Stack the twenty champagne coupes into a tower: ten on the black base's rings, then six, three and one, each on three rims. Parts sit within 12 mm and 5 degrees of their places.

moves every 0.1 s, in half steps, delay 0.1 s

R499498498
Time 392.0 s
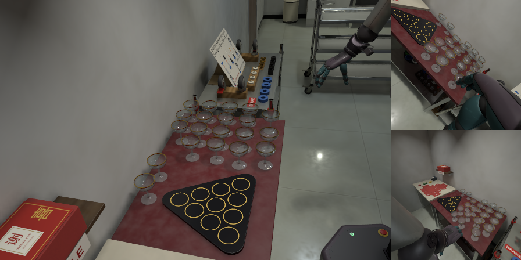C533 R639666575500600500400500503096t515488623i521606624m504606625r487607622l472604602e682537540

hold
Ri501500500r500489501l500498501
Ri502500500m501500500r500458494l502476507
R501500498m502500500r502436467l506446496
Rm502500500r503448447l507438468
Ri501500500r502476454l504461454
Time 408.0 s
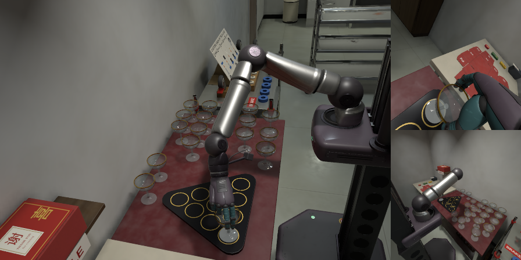C533 R511709438498600500506500400075t515503625i524593626m506592625r490542556l478542551e545611531

Rt500505500i500498500m500497500r500501500
R503500501t500499500i500501500m500501500r500499500
Rt500497500i500503500m500503500r500499500
Rt500495500i500505500m500505500
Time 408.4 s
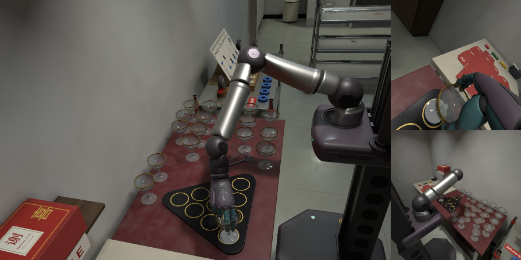C533 R511710438498600500506500400077t515502624i524594625m506593625r490543556l478542551e544613531

Rt500489499i500509499m500512500r500499504l501498502
Rt500490499i500505500m500509500l500499502
Ri500504500r500499507l501498506
Rt500498500r500499505l500499503
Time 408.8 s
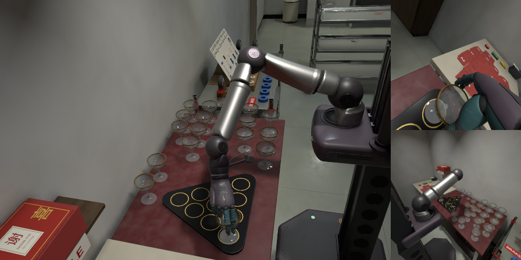C533 R511710438498600500506500400096t515491624i524603625m506603625r490541559l478541552e544613531

Rr500500504l501498504
Rr500500502l501499503
R502498503r500500502
Rr500500502l500500502
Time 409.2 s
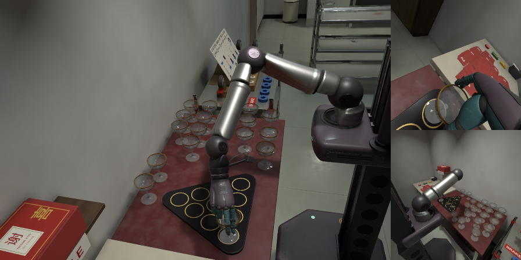C533 R511710438498600500506500400096t515489623i524602625m506604625r490540564l479539557e544613531

hold
R504498502
hold
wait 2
R501484502
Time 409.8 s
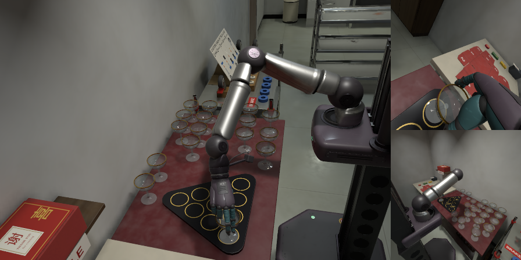C533 R511710438498600500506500400096t515489624i524602626m506604625r490540566l479539559e545612531

R503466501
R505436504
R509418511
R517420529
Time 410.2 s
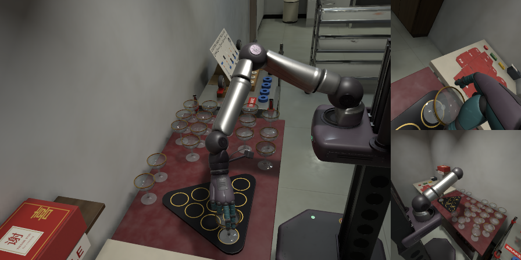C533 R511704438498600500506500400096t515489624i524602626m506604625r490540566l479539559e546610532

R529438555e540458553
R545464585e549466576
R557484610i499500500m500499500e558474596
R567496623t500505501i500499500m500497500r500500499e566480603
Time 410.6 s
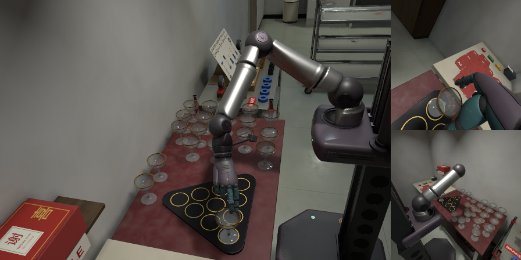C533 R516695448498600500506500400096t515489624i524602626m506604625r490540566l479539559e552602539

R570504628t500503501r500499500e575486605
R571510630t500508502i500497501m500495501r500500499e580492602
R571512630501500497500t500499500i500504499m501500500r500500501e587494598
R571514630m500501500e592500595
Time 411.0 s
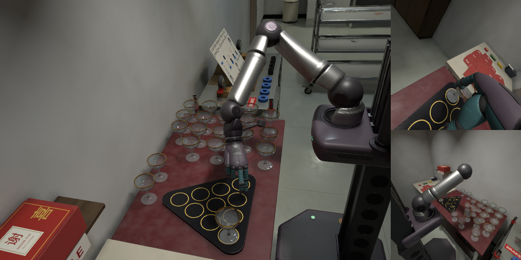C533 R527695469498600499506499400089t515495625i524597627m506600626r490540566l479539559e564599557

R571514630i500503499e599504591
R570514628
R568516629
R568516629
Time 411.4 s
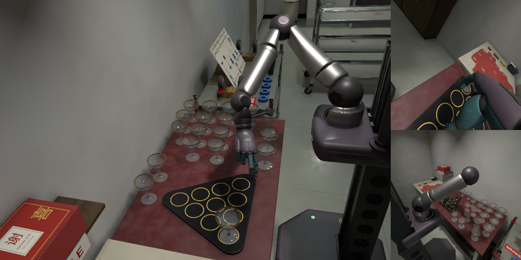C533 R538698490499600499506500400095t515492624i524601626m506602625r490540566l479539559e580599572

R568518629
R570518628
R569518627
R566518621501500497500
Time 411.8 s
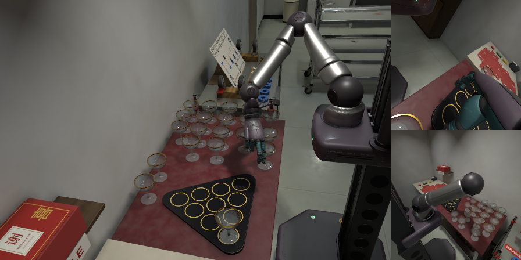C533 R549701512499600499506499400095t515492624i524601626m506602625r490540566l479539559e600601583

R561520613
R547518589
R533516562
R519510533
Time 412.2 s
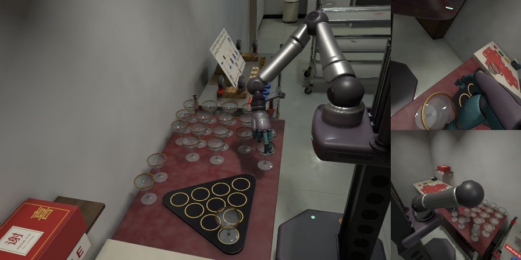C533 R558704529499600499506499400095t515492624i524601626m506602625r490540567l479539559e618603588

hold
hold
hold
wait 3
R501500497
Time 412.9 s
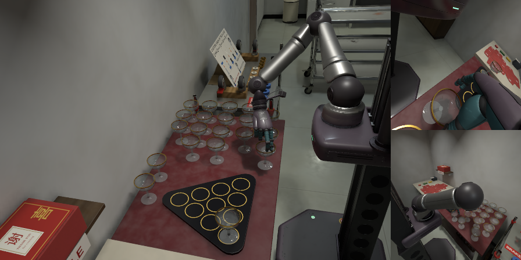C533 R560705532500600500506500400095t515492624i524601626m506602625r490540567l479539559e621603588

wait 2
R501514497
R501530497
R501540497
R502540499t500506500i500495500m500494500
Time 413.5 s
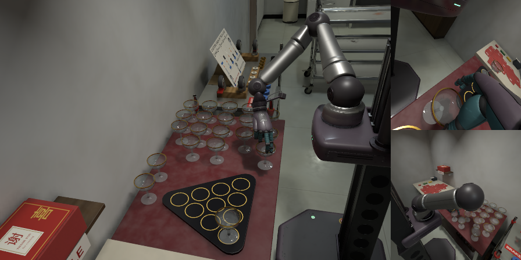C533 R560708532500600499506499400095t515492624i524601626m506602625r490540567l479539559e620605589

R502530499t500512500i500489500m500488500
R500520500t500511500i500490500m500488500
R500510500t500510500m500488500
Rt500503501i500501500m501500500r500500499
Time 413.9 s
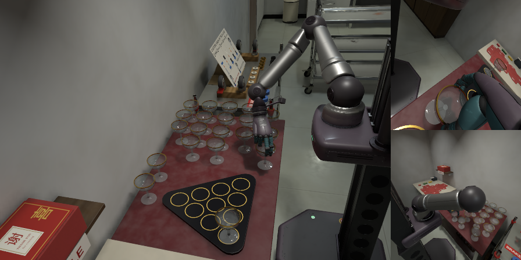C533 R560713532500600499506499400078t515500624i524593626m506592625r490540567l479539559e617608590

Rt500512502i500497501m500498500r500500497l500501498
R502502499t501520501i499493501m500494500l501500497
Rt501520500i499491501m500492499r500500497l501501497
Rt501519500i499489501m500490500r500500497l501501497
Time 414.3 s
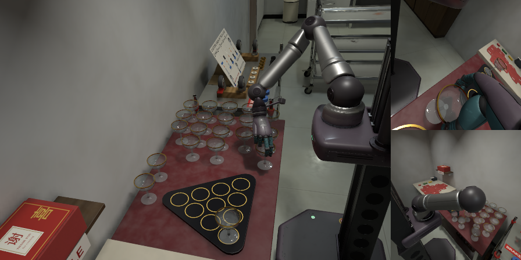C533 R559713532500600500506500400076t515502625i524594626m506593625r490540564l479539557e617608590

R501494497m500489499r500500497
R500482496r500500497l500500498
R488466484502502499500r500500497l500500498
R472454463502504499500
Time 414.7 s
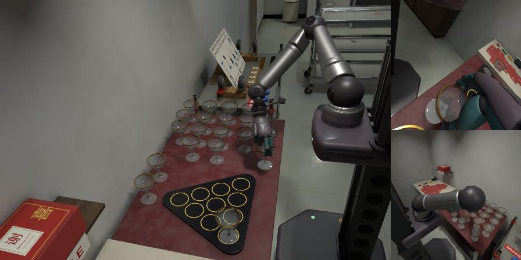C533 R559712532500600499506499400075t515503625i524592626m506592625r490540560l479540554e617608590

R449450437500506500500r500501497l500501498
R430452416500508500500
R418458402500508500500
R412464396500510500500r499501499l500501499e397488465
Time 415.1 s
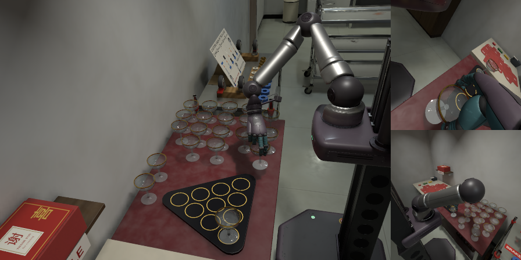C533 R551704522500600500502500400075t515503625i524592626m506592625r490541557l479541552e610603587

R410468393499510503500
R412472392499510503500
R412474392499510503500r500501499
R411476390500510500500
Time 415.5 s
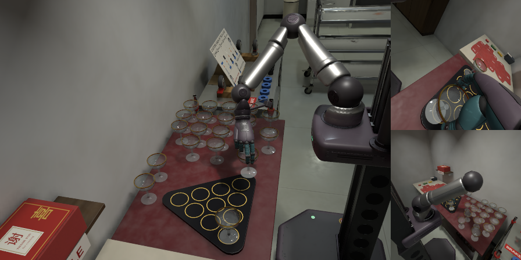C533 R536699505500600500497500400075t515503625i524592626m506592625r490542557l478542551e593601580

R409480391500510500500
R409482391500510500500
R409486391499510503500
R410490393499510503500
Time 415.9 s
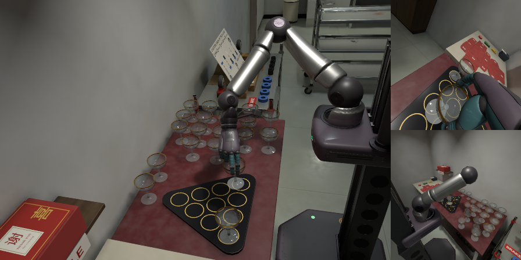C533 R520696487501600501491501400075t515503625i524592626m506592625r490542556l478542551e575600569

R410498393499510503500
R410506393498510501500
R415518397500510500500
R422534406500510500500
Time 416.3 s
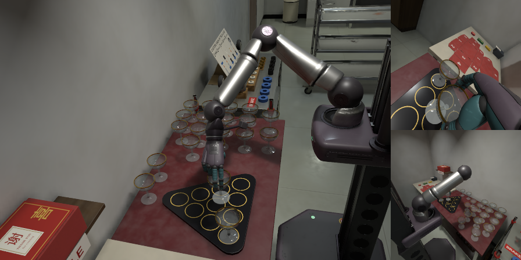C533 R505697469500600500486500401075t515503625i524592626m506592625r490542556l478542551e561602554

R440544428501510502500
R465544456
R483534480499506503500
hold
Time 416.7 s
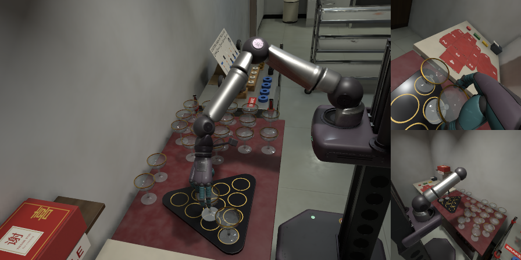C533 R495704457501600501481501402075t515503625i524592626m506592625r490542556l478542551e550608542

hold
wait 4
R504498502
hold
hold
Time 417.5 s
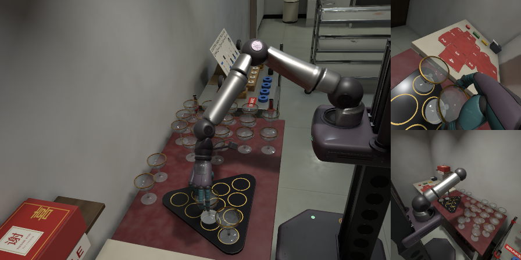C533 R495705457500600500480500402075t515503625i524592626m506592625r490542556l478542551e549609541

R505502497499500503500t499518500r500501499
R507508492499500505500
R509516488
R509522488499500505500
R507522492
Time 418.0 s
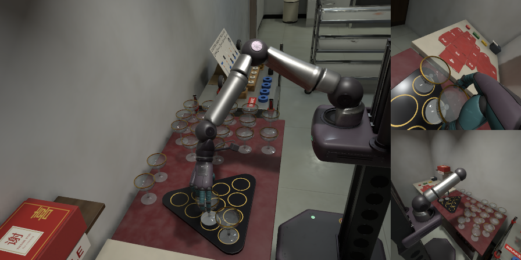C533 R496707456498600500480499402074t514503625i524592626m506592625r490543556l478542551e549609540

R505518497t500514500i499493500m501492500
Rt500505500i500498500m500497500
Rt500499500i500501500m500501500
Rt500497500i500503500m500503500
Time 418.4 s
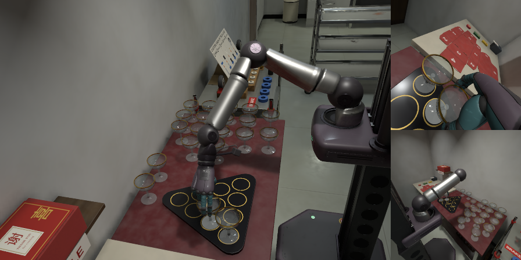C533 R496710455497600499480499402075t514502625i524592626m506593625r490543556l478542551e548611540

Rt500495501i500505501m500505500
Rt500490499i499508500m500512500r500498504l501498502
Rt501491499m500509500l501497503
Ri500504499r500498507l500498505
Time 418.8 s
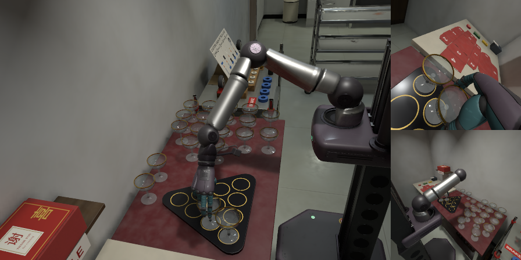C533 R496710455497600499480499402088t514496625i524599626m506599625r490543556l478541551e548611540

Ri500503499r500500504
R501490502r500500503l500500502
R503476501500498500500r500500502l501500502
R502454503500496500500r500500502
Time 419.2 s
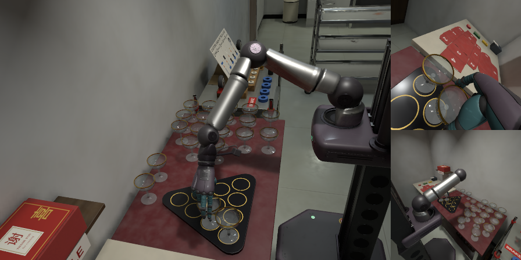C533 R496710455497600499480499402096t515490624i524603625m506604625r490541562l478539556e548611540

R504430507500492500500r500500502l500500502
R505424525500488500500r500500502l500500502
R508436549500484500500
R511458584500482500500r500499501
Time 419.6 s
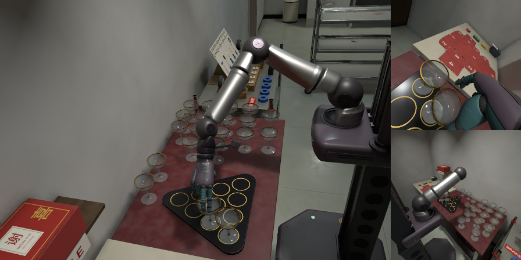C533 R496701456497600499483499401096t515490624i524603625m506604625r490541565l479539558e551607542

R514480612500480500500
R517494633499480498500t500505501i501500500m500499500e543528593
R518504642501480497500t500509502i500498500m500496500r500500498l500500499e546532591
R518508647501480497500t500504501i500501500m500499500r499500500l501500500
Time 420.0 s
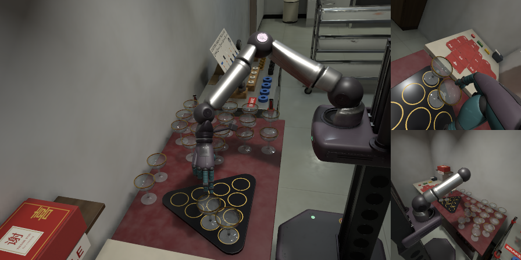C533 R498696471497600499494499400096t515491624i524603625m506604625r490540566l479539559e557607554

R517510645502480499500t500498500i500501500m500499500r500500501
R519512644502480499500l500500501
R519512644502480499500
R519514644501480497500
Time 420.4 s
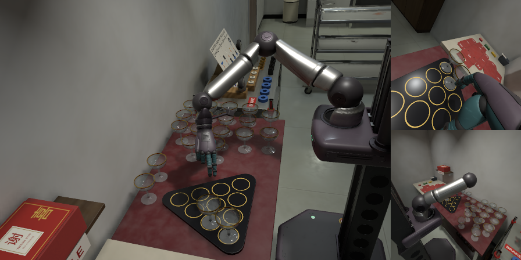C533 R501698495497600499505499400094t515493625i524602626m506602625r490540566l479539559e565612567

R519514644501480497500
R519516644501480497500
R519518644502480499500e534532538
R519518640502482499500e528532532
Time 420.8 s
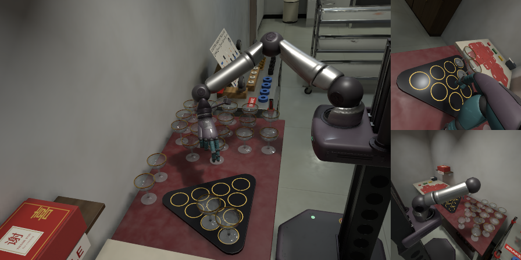C533 R504700519499600499517499401095t515492624i524602626m506602625r490540566l478539560e572616575

R517518633502482499500i500499500e522532526
R514518612502482499500
R511516584501486497500
R509512551501490497500
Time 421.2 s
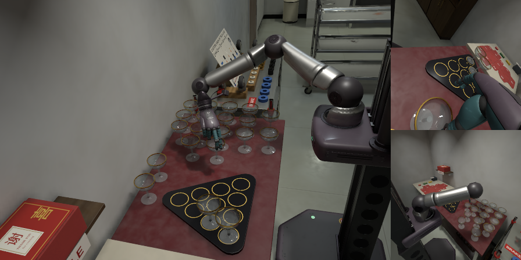C533 R506703541499600499527500404094t515492624i524601626m506602625r490540566l478539560e577621581

R505508525
hold
hold
hold
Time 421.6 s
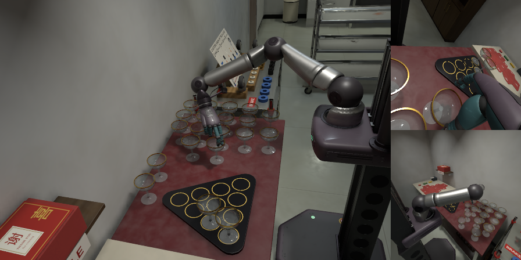C533 R507705548500600499531499405094t515492624i524601626m506602625r490540566l478539560e577623581

R502498499
hold
R501498497
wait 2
R501514497
R501528497
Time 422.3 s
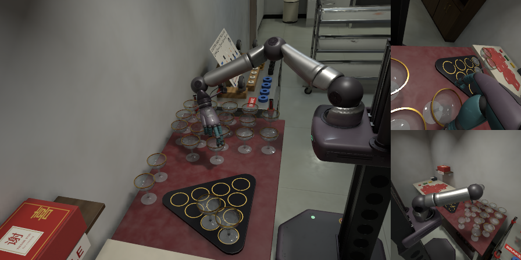C533 R507705548500600500531500405094t515492624i524601626m506602625r490540566l478539560e577623581

R501540497
R502540499t500506500i500494500m500494500
R502530499t500512500i500488500m500488500
R503520501m500488500
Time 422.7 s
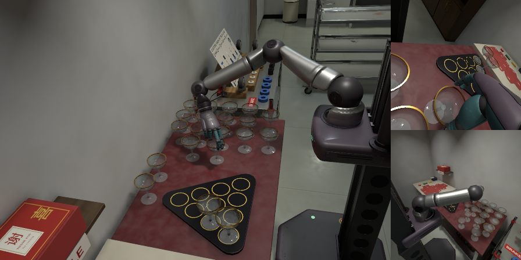C533 R507711547500600500531499405092t515493625i524600626m506601625r490540566l478539560e575626581

R502510499501500502500t500510500m500488500
Rt500504501i499500500m501500500r500500499
Rt500512502i499497501m500497500r500500497l501501498
Rt501520501i499493501m500494500
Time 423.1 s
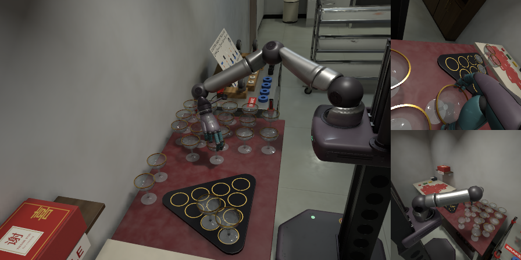C533 R507713547500600500531500405078t515499624i524592625m506592625r490540566l478539560e575627581

Rt501520501i500491501m500492500r500500497l501500497
Rt501520500i500489501m500490500r500500497l500500497
R503494498i499488500m500489499r500500497
R502482496500498500500r500500497l500500498
